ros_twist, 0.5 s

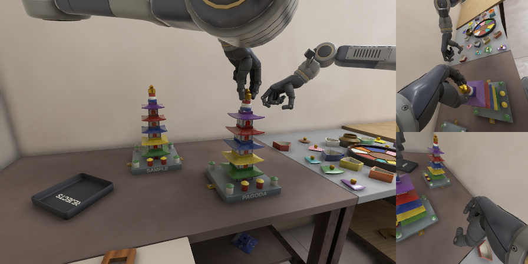R 465 -153 212, -20 28 -94, 81 58 0, 24, tips 16 20 106, 17 74 107, 6 44 74, -10 41 66, -22 39 59. L 357 37 282, 1 0 -100, -47 88 0, 24, tips 15 -27 125, 24 -66 126, 6 -67 125, -10 -41 66, -21 -39 59. Camera -125 319 334, 92 -27 -29, -28 -96 1

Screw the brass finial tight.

right_twist: {linear: {x: 0.000, y: 0.000, z: 0.000}, angular: {x: 0.00, y: 0.00, z: 0.00}}
right_gripper: {position: 0.024}
right_thumb: {thumb_x: 0.000, thumb_y: 0.000, thumb_z: 0.000}
right_index: {index_x: 0.000, index_y: 0.000, index_z: 0.000}
right_middle: {middle_x: 0.000, middle_y: 0.000, middle_z: 0.000}
right_ring: {ring_x: 0.000, ring_y: 0.000, ring_z: 0.000}
right_little: {little_x: 0.000, little_y: 0.000, little_z: 0.000}
left_twist: {linear: {x: 0.001, y: 0.000, z: -0.001}, angular: {x: -0.01, y: 0.00, z: 0.34}}
left_gripper: {position: 0.018}
left_thumb: {thumb_x: 0.001, thumb_y: 0.003, thumb_z: 0.000}
left_index: {index_x: -0.001, index_y: 0.000, index_z: -0.001}
left_middle: {middle_x: 0.000, middle_y: 0.010, middle_z: 0.000}
left_ring: {ring_x: 0.000, ring_y: 0.000, ring_z: 0.000}
left_little: {little_x: 0.000, little_y: 0.000, little_z: 0.000}
